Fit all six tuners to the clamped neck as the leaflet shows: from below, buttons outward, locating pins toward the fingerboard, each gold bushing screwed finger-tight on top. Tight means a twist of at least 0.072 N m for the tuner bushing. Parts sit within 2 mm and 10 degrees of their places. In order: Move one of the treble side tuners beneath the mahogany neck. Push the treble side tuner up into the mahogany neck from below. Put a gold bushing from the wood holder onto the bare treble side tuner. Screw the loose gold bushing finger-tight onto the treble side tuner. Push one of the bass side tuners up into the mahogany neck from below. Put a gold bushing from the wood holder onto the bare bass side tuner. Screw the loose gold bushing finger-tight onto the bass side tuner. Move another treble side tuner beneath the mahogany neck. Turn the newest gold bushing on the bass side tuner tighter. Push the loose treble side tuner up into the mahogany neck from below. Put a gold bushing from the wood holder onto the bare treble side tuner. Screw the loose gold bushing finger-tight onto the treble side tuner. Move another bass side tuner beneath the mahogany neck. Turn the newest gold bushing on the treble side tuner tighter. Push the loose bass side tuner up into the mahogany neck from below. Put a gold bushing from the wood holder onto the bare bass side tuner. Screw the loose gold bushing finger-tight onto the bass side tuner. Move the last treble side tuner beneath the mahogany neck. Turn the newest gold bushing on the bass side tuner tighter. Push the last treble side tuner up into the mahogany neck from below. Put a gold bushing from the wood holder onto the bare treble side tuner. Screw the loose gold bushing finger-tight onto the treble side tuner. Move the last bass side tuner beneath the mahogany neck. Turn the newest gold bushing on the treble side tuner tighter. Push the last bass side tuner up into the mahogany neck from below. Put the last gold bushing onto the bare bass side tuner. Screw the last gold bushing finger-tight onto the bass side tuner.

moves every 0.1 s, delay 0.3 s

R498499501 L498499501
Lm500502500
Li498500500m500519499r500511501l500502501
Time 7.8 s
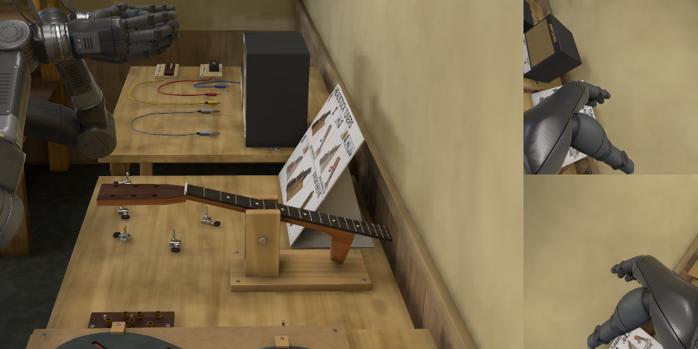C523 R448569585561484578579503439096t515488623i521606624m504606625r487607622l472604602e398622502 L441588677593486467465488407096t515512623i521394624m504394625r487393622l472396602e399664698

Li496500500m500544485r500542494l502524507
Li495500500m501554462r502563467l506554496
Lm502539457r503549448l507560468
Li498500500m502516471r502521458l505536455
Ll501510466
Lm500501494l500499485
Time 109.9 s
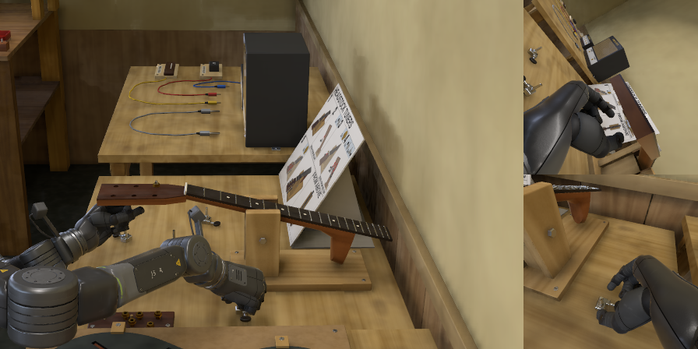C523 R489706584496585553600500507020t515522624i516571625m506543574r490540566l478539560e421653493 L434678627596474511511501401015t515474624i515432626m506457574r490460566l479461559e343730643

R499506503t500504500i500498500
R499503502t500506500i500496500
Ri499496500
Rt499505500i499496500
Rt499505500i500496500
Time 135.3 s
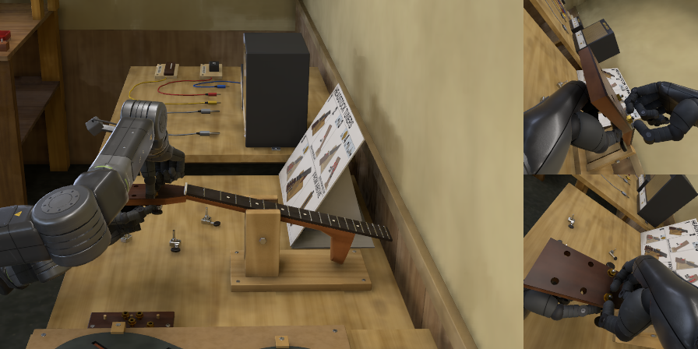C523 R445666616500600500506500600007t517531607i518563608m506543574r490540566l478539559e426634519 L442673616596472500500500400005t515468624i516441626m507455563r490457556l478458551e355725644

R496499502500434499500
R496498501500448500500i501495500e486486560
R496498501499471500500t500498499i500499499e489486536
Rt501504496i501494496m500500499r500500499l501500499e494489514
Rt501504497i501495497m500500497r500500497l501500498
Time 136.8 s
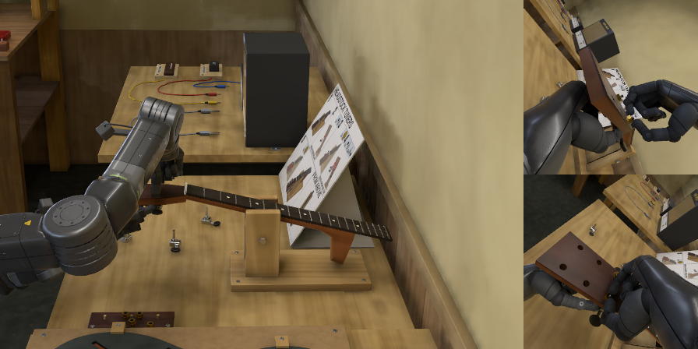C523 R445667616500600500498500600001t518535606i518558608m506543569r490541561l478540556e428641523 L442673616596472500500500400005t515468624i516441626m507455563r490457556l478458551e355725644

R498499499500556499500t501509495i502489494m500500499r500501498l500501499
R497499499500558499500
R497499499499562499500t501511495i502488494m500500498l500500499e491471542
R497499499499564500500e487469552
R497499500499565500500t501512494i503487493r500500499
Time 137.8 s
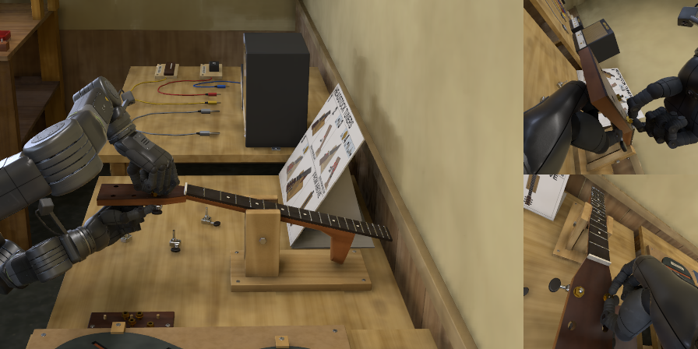C523 R444666615500600501595500468001t518535606i518557608m507544566r490542558l478541553e418616544 L442672617596472500500500400005t516468624i516441626m507455563r490457556l478458551e355724644

Rt500498500i499502500
Rt500497500i499503500
R498499500t500496500i499503500
Rt500498500i500504500m500500502r500500502l501500502
R498499500500495500500t500501500m500499505r500498503l500500503
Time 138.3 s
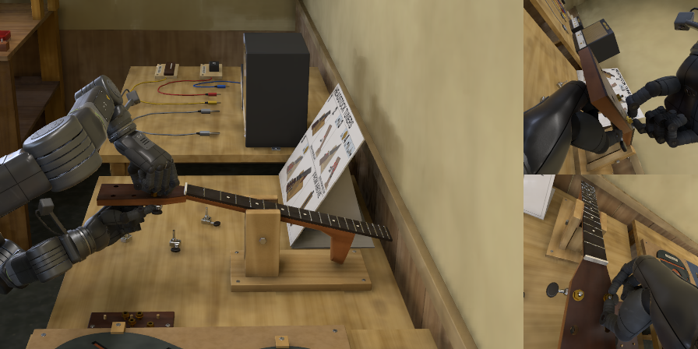C523 R444667615500600500594500466004t518532606i518559608m507544566r490542558l478540554e418616544 L442673616596472500500500400005t516468624i516441626m507455563r490457556l478458551e355724644

R499499501500475500500t500501500i500502499m500500506r500497504l500500503
R500499501500453500500m500500505r500498503e509508459
R500498500500438500500r500500502l501500502
R500498500500435500500m500500502r500500502
R499498501500438500500r500500502e509526457
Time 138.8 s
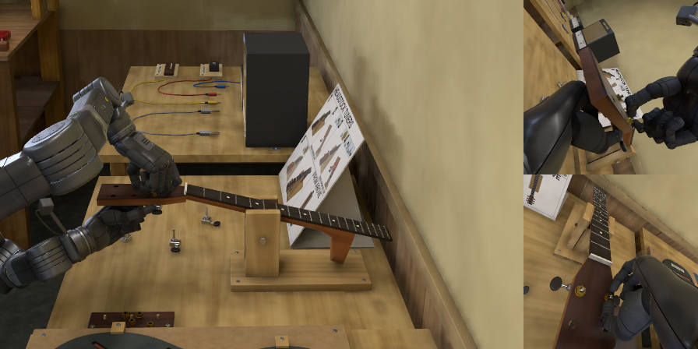C523 R444667616500600500599500485006t518532606i518563608m507543572r490539562l478540557e419616542 L442673617596472500500500400005t516468624i516441626m507455563r490457556l478458551e355724644

R499499502501441500500l500500501
R499498502501443500500r500501501l500499501
R499499502501444500500r500501501
R499498502501444500500r500501501
R498498502501443500500e512545523
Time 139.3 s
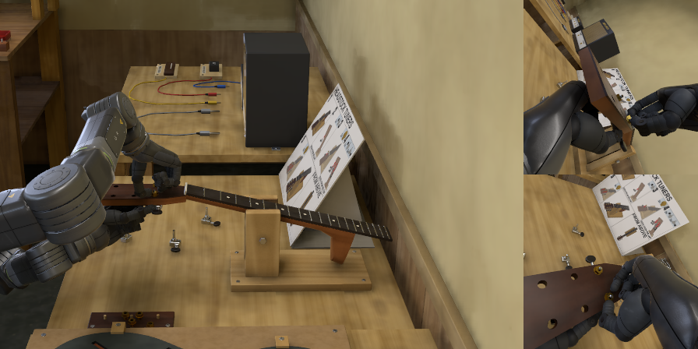C523 R445667616499600499564501577007t518531606i518563608m507543574r490539565l478540559e424626520 L442673616596472500500500400005t516468624i516441626m507455563r490457556l478458551e355725644

R498499502501441500500
R497501502500438500500
R497499502500436500500t500503500i500497500e499501557 Lt506481494i503518493
R496499502500435500500t500505500i501495500
R496498502500440500500
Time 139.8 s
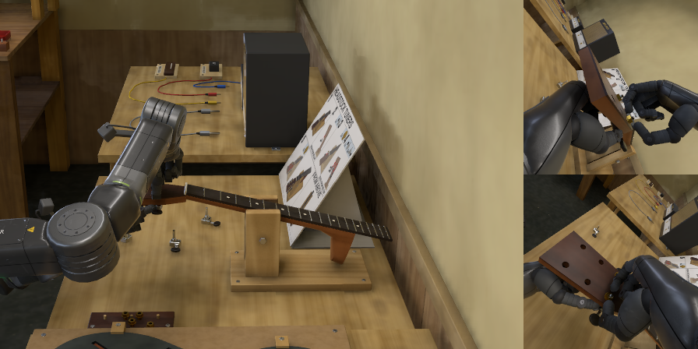C523 R445667616500600500474500596007t518531606i518563608m507543574r490540566l478539559e428644525 L442673616596472500500500400005t516468624i516441626m507455563r490457556l478458551e355725644

R496498501500462500500i500498500e489486547
R497498500499484499500t500501498i500497498e494488522
R498499499499497499500m500500498r500500498l501500499
R498499500499505499500t500503498i500497498m500500497l501501498e501496496
R499499500499526499500i501496499m500500497r500500497
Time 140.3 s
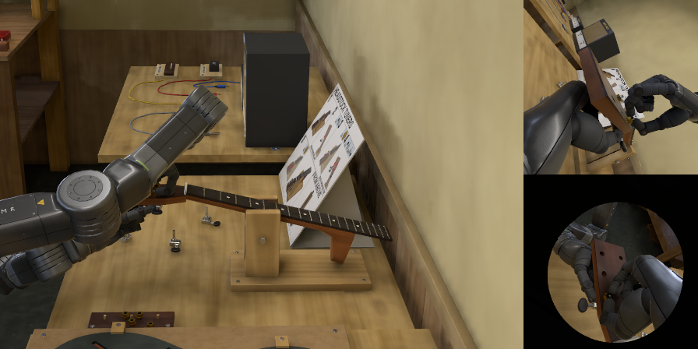C523 R444667617499600501409499542001t518535606i518558607m507544574r490540566l478539559e425641552 L442672617596472500500500400005t515468624i516441626m507455563r490457556l478458551e355725643

R500499499499549499500t500504499m500500497r500500497l500500497
R500499498500563500500t501505498i501495498m500500497r500500497l500500498
R500499498501565500500t501506498m500500497r500500497l500500498
R499499498501562500500t501507497i501494497m500500497r500501498l500501498
R499499498501559500500i501493497e494482459
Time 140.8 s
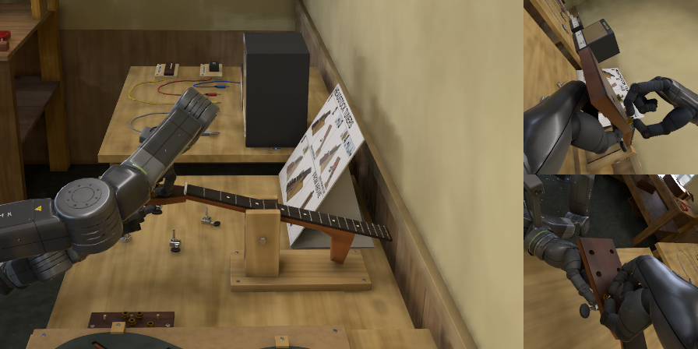C523 R445667617501600499433501574001t517534606i519558607m507544570r490540562l479540556e427642542 L442673617596472500500500400005t515468624i516441626m507455563r490457556l478458551e355725644

R499500499500557500500t501508496i501492496r500501499
R498500499500556499500
R498500499500555499500t501509496i502491496
R498500499500555499500t501510495i502490495e492470511
R498500499500558499500
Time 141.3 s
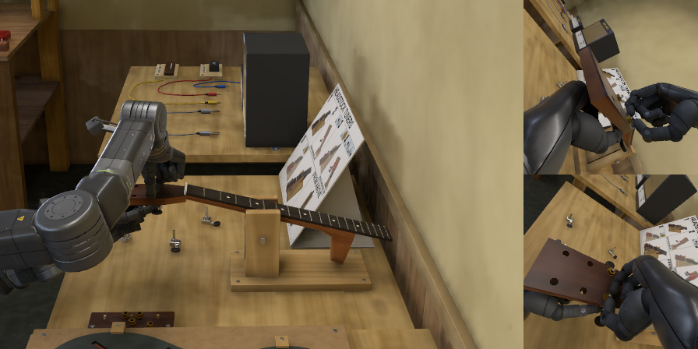C523 R445667616499600499527501596001t518535606i518558607m507544567r490541560l479541554e427637519 L442673616596472500500500400005t515468624i516441626m507455563r490457556l478458551e355725644

R497500500499560499500e491469538
R497500500499564499500t501511494i502489494m500501499r499501499l500500499
R497500500499566499500t501512494i502488493e486474557
R497499500499560499500
R498499500499540499500t501513493i503487492m500500499r500500499
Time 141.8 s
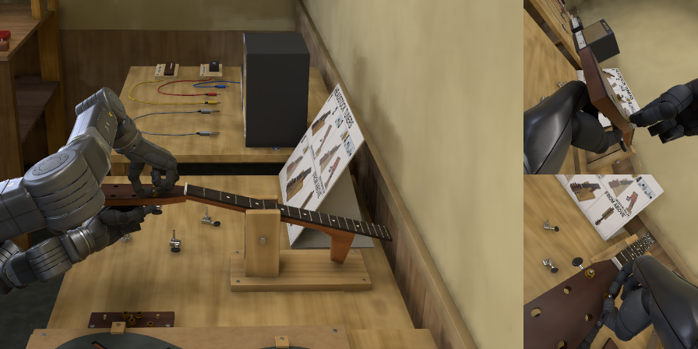C523 R445667615499600500594501533001t518535606i518558608m507544566r490541559l479541554e423623525 L442673616596472500500500400005t516468624i516441626m507455563r490457556l478458551e355724644

R499499500499517499500t500509495i502490495
Rt500503499i500497499
Rt500499500i500501500m500500501r500500501
Rt500498500i500502500
Rt500497501i499503500
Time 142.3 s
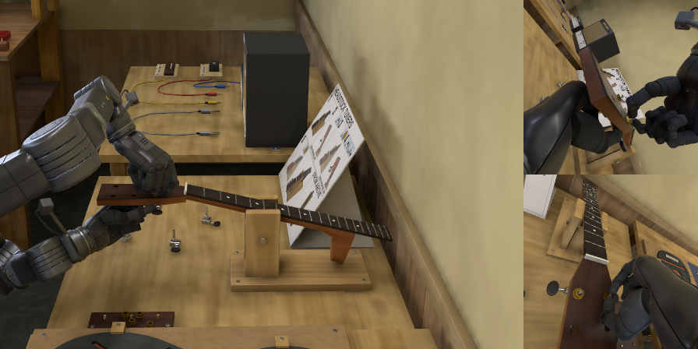C523 R444667615500600501594500467001t518535606i518558608m507544565r490542558l478541553e418616544 L442673617596472500500500400005t515468624i516441626m507455563r490457556l478458551e355725643

Rt500497501
Rt500498500i500502500
Ri500502500m500500502r500500501l500500502
R499498501500485500500m500499505r500498503l501498503e502499486
R500499501500462500500m500500505r500498504l501498503
R500498500500443500500m500500505l501499503e510510449
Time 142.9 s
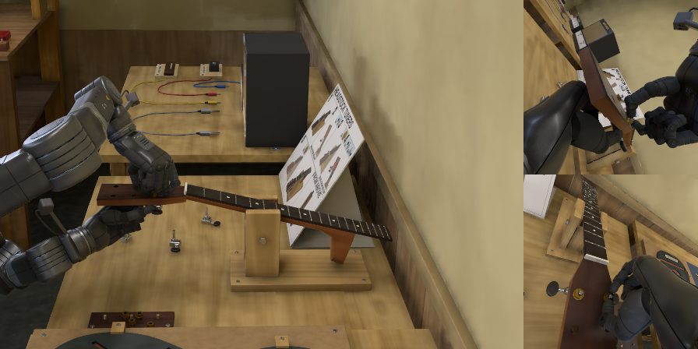C523 R444667615500600500594500467006t518532607i518561608m507545566r490542559l478541553e418616544 L442673617596472500500500400005t515468624i516441626m507455563r490457556l478458551e355725644

R500499500500436500500r500500502
R499498501501436500500m499500502r500500502l500500502
R499499501501439500500m499500501r500500502e509529461
R499499501501442500500r500500502l500500501
R499498502501444500500m500500501l500500501
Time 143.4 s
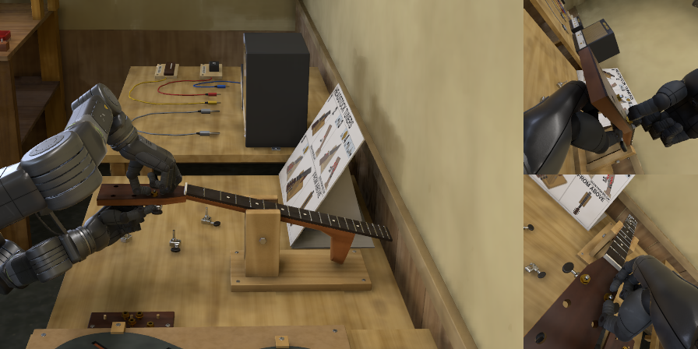C523 R445667616500600499592501539007t518531606i518563608m507544573r490540564l479539558e422622525 L442673617596472500500500400005t515468624i516441626m507455563r490457556l478458551e355725644

R499498503501444500500e511539500
R499498503501444500500e512544515
R498499502500442500500 Lt505481493
R498500501500439500500
R497499502500436500500t499501500i500499500
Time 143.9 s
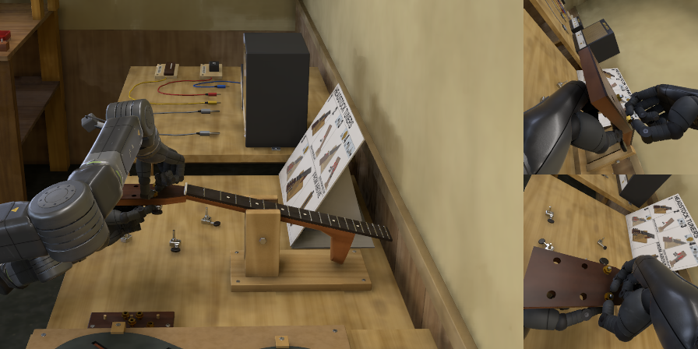C523 R445667616500600499521500598007t518531606i518563608m506544574r490540566l478539559e427638520 L442673617596472500500500400005t515468624i516441626m507455563r490457556l478458551e355725644

R497499502500435500500t499505500i500495500
R496499502500435500500
R496499501500451500500i500495500e487487557
Rt500498500i500498499e492488530
R498499499499494499500t501502498i501497498m500500499r500500499l501501499
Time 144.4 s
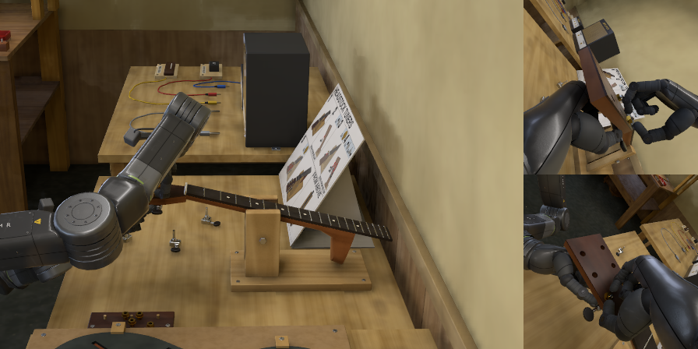C523 R445667617500600500435500576004t517533606i518561608m506544574r490540566l478539559e428645538 L442672616596472500500500400005t515468624i516441626m507455563r490457556l478458551e355725644

R498499499t501503498i501496498m500500498r500501498l501501498
R499499500499517499500t501504498m500500497e504499479
R500499500499541499500r500500498
R500499498500558500500t500506498i500496498m500500498r500500498l500500499
R500499498500565500500i500495498l500500498
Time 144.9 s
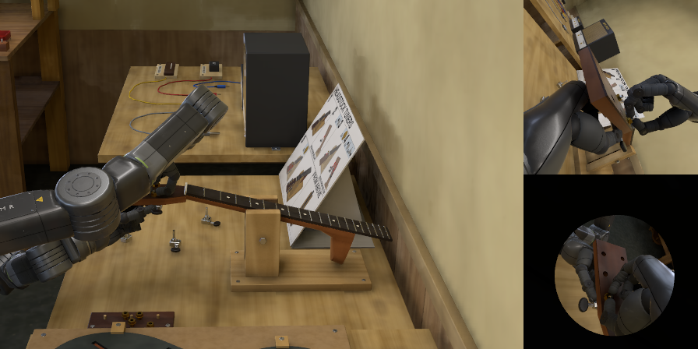C523 R444667617500600500409500542002t518534606i519558608m506544573r490541564l479539558e425641550 L442672617596472500500500400005t515468624i516441626m507455563r490457556l478458551e355725643

R500499498501563500500t501506497i501494497m500500498r500501498
R500499499501561500500
R499499499501558500500t501507496i502493496e493478468
R498499499500556499500
R498499499500555499500t500509496i501491496m500500499r500500499l500501499
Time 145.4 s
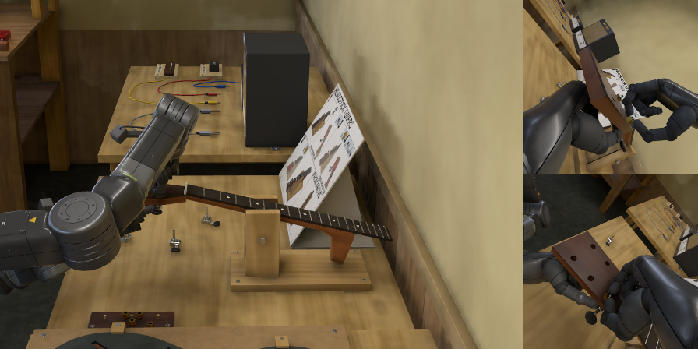C523 R445667617500600499482501598001t518535606i518558608m506544569r490541562l479540556e428640523 L442672617596472500500500400005t515468624i516441626m507455563r490457556l478458551e355725644

R498499499501555499500
R498499499500557499500t500510496i501490495m500500498r500500498l500501499
R498500499500560499500e491468531
R498500500499563500500t501511494i503489493l500500499
R497500500499565499500e486470554
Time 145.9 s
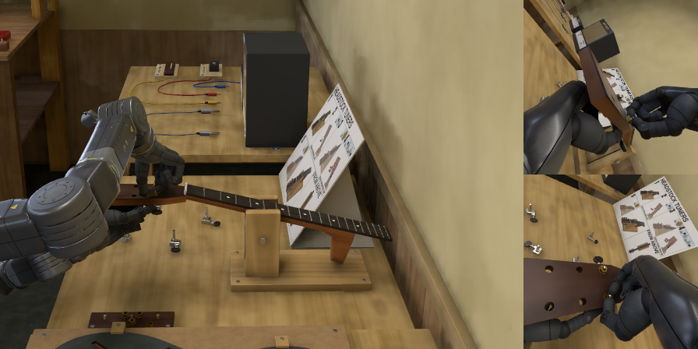C523 R445667616499600500568500573001t518535606i518558608m506544568r490541561l479541555e424627520 L442672616596472500500500400005t515468624i516441626m507455563r490457556l478458551e355725644

R497499500499565499500t501512494i502488493m500500499r500501499l500500499
R497499500499549499500
R498499501499526499500i497488493r500501499e494497525
Rt501505497i498494497
Rt501500500i498501500m500500501r500499501
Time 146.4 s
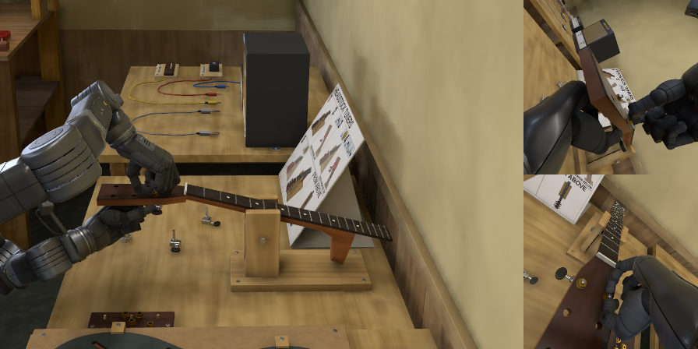C523 R444667615499600501599501488000t518535606i523557608m506544567r490541559l478541554e419616538 L442672617596472500500500400005t515468624i516441626m507455563r490457556l478458551e355724643

R500500500500499500500t502499500i498503500r500499501
Rt501498500i500503500
Rt501497500i500503500
Rt500496501i499504500m500500501r500500501l500500501
Rm500500502r500500502
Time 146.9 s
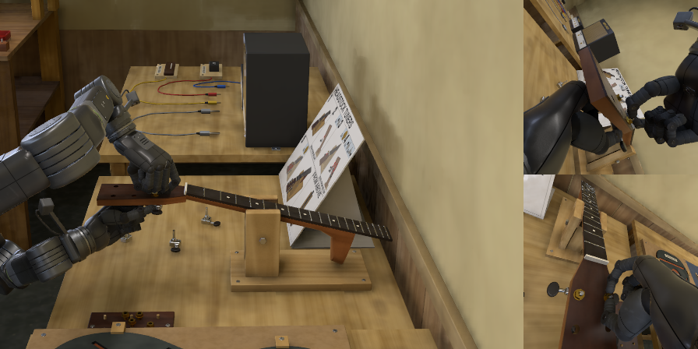C523 R444667615500600500594500466001t517535606i524557608m506544567r490541559l478541553e417615545 L442672617596472500500500400005t515468624i516441626m507455563r490457556l478458551e355725643

R498498500500493500500t500499500i498502500m500500503l501499502 Lt504487497i502512496
R499498500500471500500t500501499i497501500m500500504r500499503l501498503 Lt501497499i501503499
R500498500500449501500i497501500m500500504r500498503l500499504e509507455 L499498500t500501500i500499500
R500499500500438500500t500501500m500500503r500499503 L499499500t501501500i500498500
R499499501500436500500i498500500m500500502l500500502 L499500500t501501500i500498500
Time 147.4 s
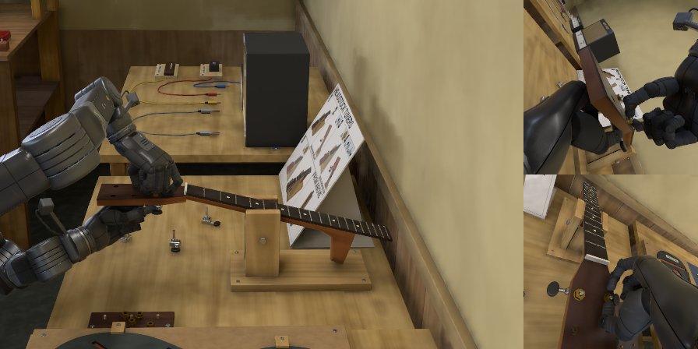C523 R444667615500600500595500469007t518530607i523562608m506544569r490541561l478540554e418615544 L442672617596472500500500400005t515468624i516441626m507455563r490457556l478458551e355725644

R499499501500438500500i498500500r500500502 L499501500t501502500i500497500
R500499502501440500500m500500501r500500502l501500501e509530468 L499502501t500505500i499492500m500500502r500501502l500501501
R500499502501443500500 L496504500t500504500i499492500m500503504r500500504l501502505
R500499502501445500500 L493506500t500501500m500500505r500501504l500501503
R499498503501444500500e513547509 L491507501500501501500t501500500m500500504l501502505
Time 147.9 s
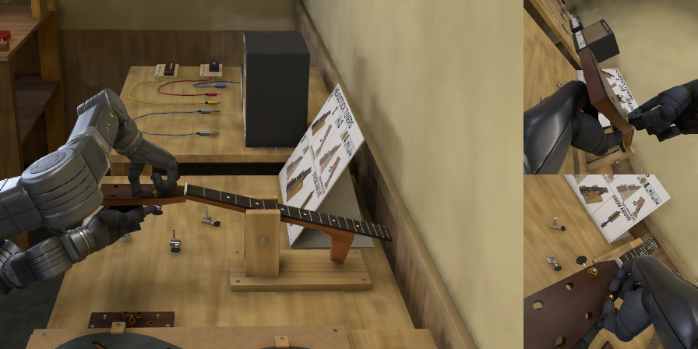C523 R444667616499600499581501558007t518531606i518562608m506544573r490540565l478539559e423623523 L442672617596472500500500400009t515472624i516439625m507455563r490457556l478458551e355725644

R499498503501442501500e513552526 L493506504500503503500m500498505r500503504
R498500502500440501500 L495507507501507507500i500501500m500500506r500502504l501501504
R498500502500437500500 L494510511501512512500l500500502
R497500502500436500500t500504500i500496500e497499557 L492514514502517517500t499500500r500500502
R496499502500434500500t500505500i500495500 L489516517504521520500r500500502l500500501e479496549
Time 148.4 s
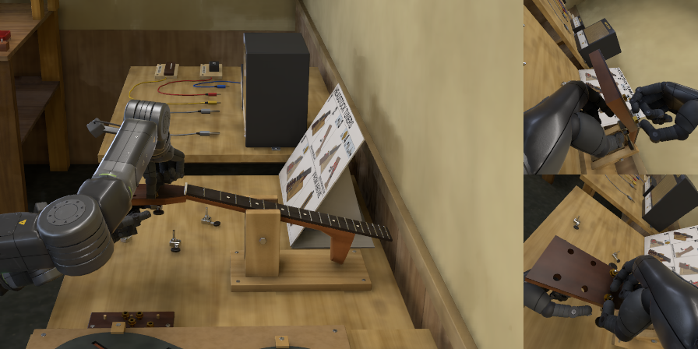C523 R445667616500600499490501600006t518532606i518563608m506544574r490540566l479539559e429645526 L439676617597475498498500400016t515475624i515431625m507456570r490460563l479461558e351726647

R496498501500444500500i501495500 L489515520506524522500e480488560
R497498501500467500500t500498500 L488514522508525522500e482478567
R498499500499487500500t500502498i501497498r500500499e494492517 L488510523510526522500e483467573
Rm500500498r500501498l500500499 L487507523512527520500e482454576
R500499499499509499500t500505498i500497499l500500498e502496489 L487503525513528519500e479442576
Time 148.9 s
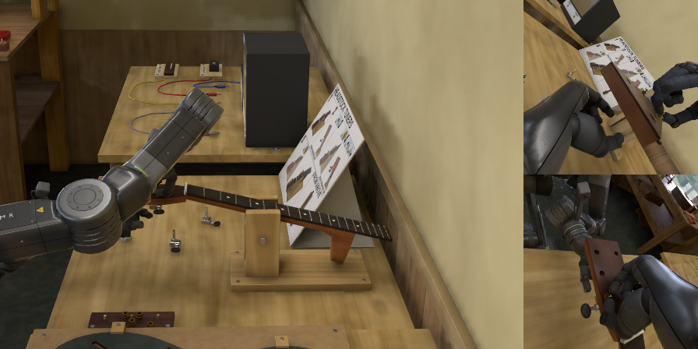C523 R444667617500600500414499552002t518534607i518559608m506544574r490540566l479539559e426643548 L436684622596502471471500404016t515475624i515431625m507456573r490460566l479461560e343725664

R500500499500531499500m500500497r500501498 L486500527514528517500e474430572
R501500498500551499500i500497499r500500498l500500498 L486497529515529515500e471425562
R500500497500560500500t500506498i500496499m500500498r499500498 L487494529514529512500e469425549
R500500497500561500500e503503444 L488494529513528510500
R499499498501558500500t502506498i501496498m500500499r500500499l500501499 L490494530511527507500
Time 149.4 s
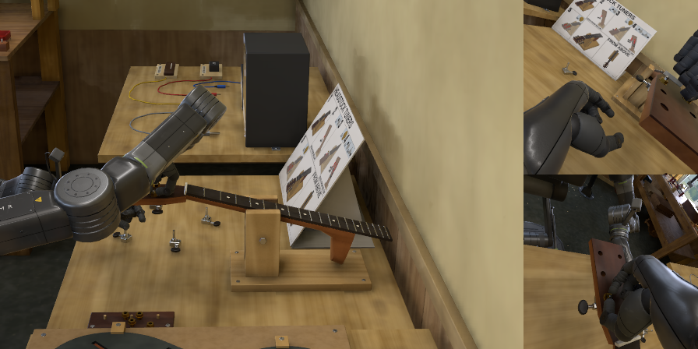C523 R444667617500600499416500555002t518534606i519558607m506544572r490541564l479539558e426641547 L429689633567539437432501427016t515475624i515431625m507456574r490460566l479461560e332703699

R499500498501557499500m500500499 L492497530511527505500
R499500498501555499500e493477473 L496501528509528503500
R499500498501555500500t503507497i501495497m500500499r500501499l501500499 L498505525508528502500
R498500498501556500500t503508496i501493497m500500499 L499511523507529501500
R498500499500556500500 L501517520505530500500
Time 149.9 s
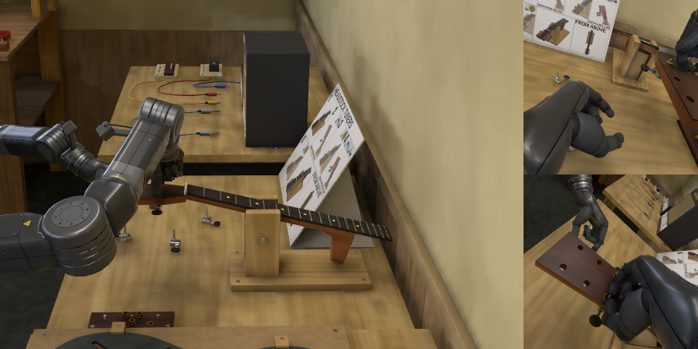C523 R445667616500600499507501600001t516535606i519557608m506544569r490541562l478540556e427638519 L421688648524563426405500469016t515475624i515431625m507456574r490460566l479461560e319672715

R498500499499557499500t503509496i501492496m500500499r500500499l500500499e493469525 L503522518504531499500
R498500499499561499500 L505526515503530499500
R497500499500564499500t504511495i502491495m500500499r500500498e489469547 L506526513503527499500
R498500499500566499500e486472556 L505523509502520499500
R498500499499562499500t504512494i502490494m500500498l500500499 L504515505502513499500
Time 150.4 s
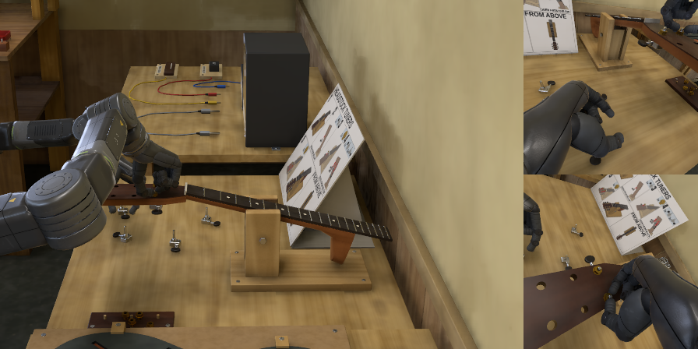C523 R445667616499600500578501562001t516535606i519557608m506544568r490541561l479540555e424627521 L420695658491570429401500513016t515475624i515431625m507456574r490460566l479461560e326675714

R498499500499542499500 L501507502501507499500
R498500500499519499500t502510495i501491495
Rt501503499i501497499m500500501
Rt500499500i501500500l500500501 L500498498
Rt500498500i500501500
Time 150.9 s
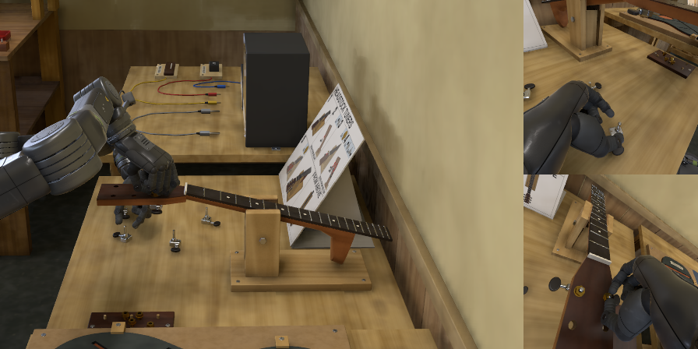C523 R444667615499600500596501470001t517535606i519557608m506544566r490541559l478540554e419616543 L422704663471572437409501542016t515475624i515431625m507456574r490460566l479461560e338681709

Rt500497501i500502500
Rt500497500i500503500
Ri500503500
Rm500500502r500500502l500500501
Ri499502500m500500504l501499502
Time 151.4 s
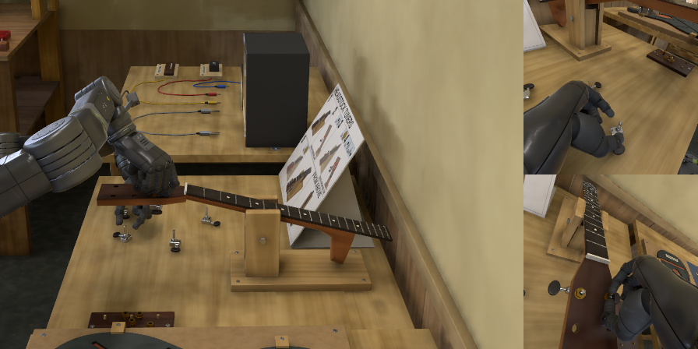C523 R444667616500600500594500467004t517533606i519559608m506544567r490541559l478540554e418617545 L422705663471572437410501543016t515475624i515431625m507456574r490460566l479461560e338681709

Rm500500505l501499504
R501498497m500500504r500500502l501499503 L499499498
Rt501500501m500500503l500500502 L499499497
Rr500500502l500500502
Rr500500502
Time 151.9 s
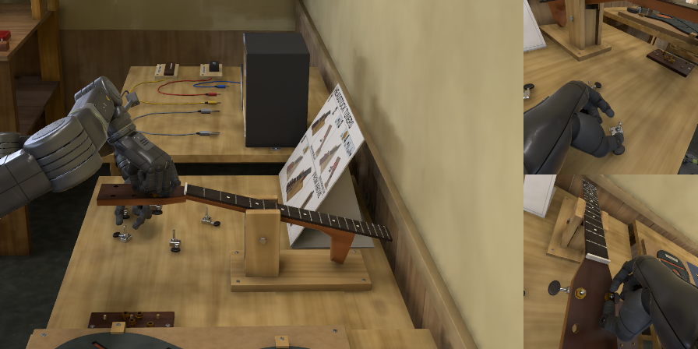C523 R444667616500600500594500467007t517531606i518563608m506544571r490541561l479539557e418617544 L422705663471572437409501543016t515475624i515431625m507456574r490460566l479461560e338681709

Rm500500501
Rr499500502
R500500499500489500500 L500500498
R500500499500466500500r500499501e506504472 L499502497
R500500499501446500500r500499501 L498505496
R500498499501437500500e510516447 L497508494
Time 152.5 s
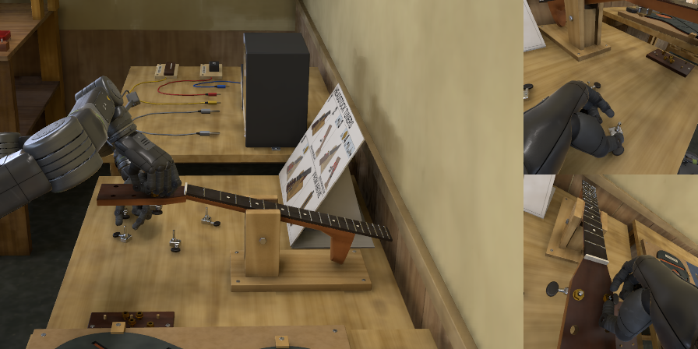C523 R444667615500600500595500467007t518531607i518563608m506543574r490541565l479539560e419617543 L422705663471572437409501543016t515475624i515431625m507456574r490460566l479461560e338681709

R500498499501436500500 L497510493
R500498500501439500500 L497510493
R500500500501442500500 L496511494500499501500
R501499501501444500500 L498508495
R501499501501444500500 L498506497t500499500i500502500
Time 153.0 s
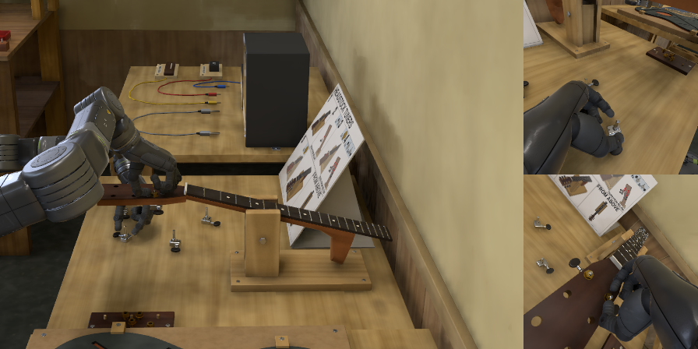C523 R445667615500600499589501545007t518531607i518563608m506543574r490540566l479539560e422622525 L421708661471572437409501543016t515475624i515431625m507456574r490460566l479461560e337682709

R500498501501444500500e511540513 L499503497t500495500i500506500
R499499500501442500500e511542528
R498500500500440501500 L499500499t500495500i501506500
R498500500500437500500 Lt500495500i501506500
R497499501500435500500t500505500i500495500e497497561 Li501506500
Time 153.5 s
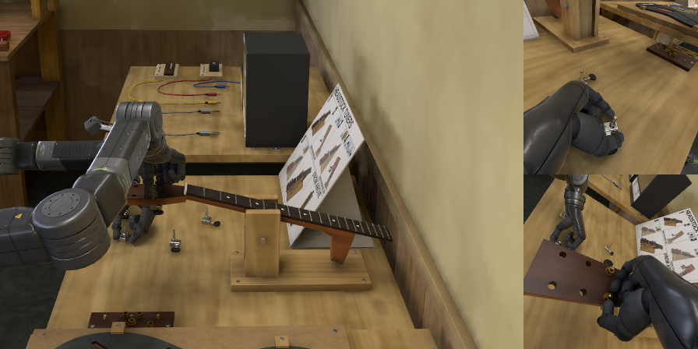C523 R445667616500600499516501599007t518531607i518563608m506543574r490540566l479539560e427638519 L421712659471572437409500542013t515473624i515433626m507456574r490460566l479461560e336684708

R497499500500434500500 Lt499499499i500502499
R497498500500448500500i501495500 Lt500493498i501509497r500500499l500500499
R497498499500471500500t500500498i501497498e491487537 Lt500485495i502515494m500500497r500500497l501500497
Rt500503497i501496497m500500498r500500498l500500498 Lt501481494i503518493
R500499497499499499500t500503497i500498498m500500497 Lm500500497r500500497l501499497
